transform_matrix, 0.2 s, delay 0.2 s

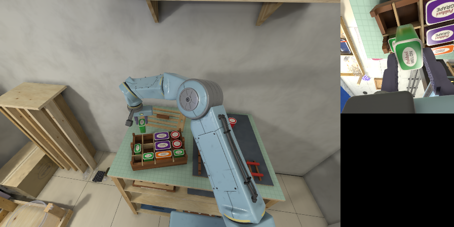R 505 423 212, -1 0 -100, 23 -97 0, 34. Camera 22 196 739, 73 10 -68, 13 -99 0
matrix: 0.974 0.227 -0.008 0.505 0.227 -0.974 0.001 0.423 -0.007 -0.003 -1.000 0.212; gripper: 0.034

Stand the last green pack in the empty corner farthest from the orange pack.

matrix: 0.963 0.270 -0.002 0.497 0.270 -0.963 0.007 0.462 0.000 -0.007 -1.000 0.160; gripper: 0.030
